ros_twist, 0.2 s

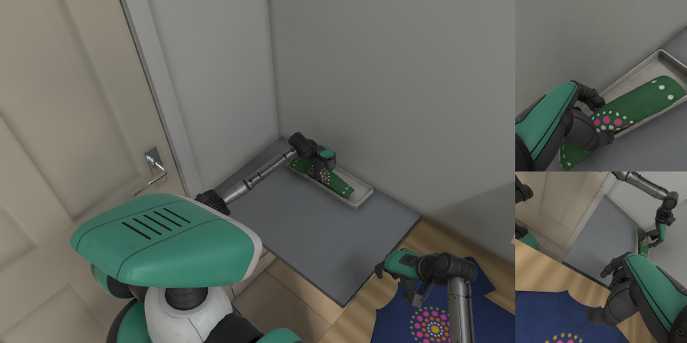R 482 -209 116, 0 3 -100, 7 100 3, 40, tips 15 9 124, 15 84 125, 6 43 74, -10 40 66, -21 39 59. L 725 201 48, -1 5 -100, -100 1 1, 31, tips 15 -19 125, 24 -66 125, 7 -65 126, -10 -42 60, -22 -40 55. Base. Camera -55 -398 1090, 44 54 -72, 70 -71 -10

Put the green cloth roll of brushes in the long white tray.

right_twist: {linear: {x: 0.000, y: 0.000, z: 0.000}, angular: {x: 0.00, y: 0.00, z: 0.00}}
right_gripper: {position: 0.040}
right_thumb: {thumb_x: 0.000, thumb_y: 0.000, thumb_z: 0.000}
right_index: {index_x: 0.000, index_y: 0.000, index_z: 0.000}
right_middle: {middle_x: 0.000, middle_y: 0.000, middle_z: 0.000}
right_ring: {ring_x: 0.000, ring_y: 0.000, ring_z: 0.000}
right_little: {little_x: 0.000, little_y: 0.000, little_z: 0.000}
left_twist: {linear: {x: 0.069, y: 0.001, z: -0.033}, angular: {x: 0.00, y: 0.00, z: 0.00}}
left_gripper: {position: 0.016}
left_thumb: {thumb_x: 0.000, thumb_y: 0.000, thumb_z: 0.000}
left_index: {index_x: 0.000, index_y: 0.000, index_z: 0.000}
left_middle: {middle_x: 0.000, middle_y: 0.000, middle_z: 0.000}
left_ring: {ring_x: 0.000, ring_y: 0.000, ring_z: 0.000}
left_little: {little_x: 0.000, little_y: 0.000, little_z: 0.000}
cmd_vel: {linear: {x: 0.000, y: 0.000}, angular: {z: 0.00}}
